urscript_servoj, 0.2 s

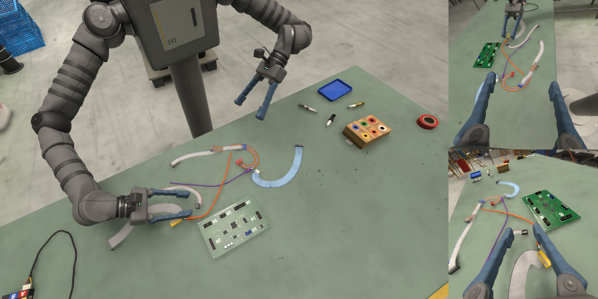R joints 45 57 -52 75 -71 70 -100, 608 -287 49, 28 83 -48, 95 -32 -1, 46. L joints 40 45 -38 125 -121 80 -62, 464 54 153, 19 -76 -63, -96 1 -29, 124. Camera 898 -252 692, -51 22 -83, 51 85 -9
servoj([0.7898, 0.9884, -0.9099, 1.3130, -1.2315, 1.2290, -1.7437]) # right
rq_move(161) # right
servoj([0.6923, 0.7768, -0.6619, 2.1742, -2.1177, 1.4012, -1.0844]) # left
rq_move(0) # left

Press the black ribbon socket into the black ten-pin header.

servoj([0.7909, 0.9577, -0.9161, 1.2963, -1.2368, 1.2165, -1.7373]) # right
rq_move(204) # right
servoj([0.6920, 0.7768, -0.6617, 2.1733, -2.1171, 1.4010, -1.0852]) # left
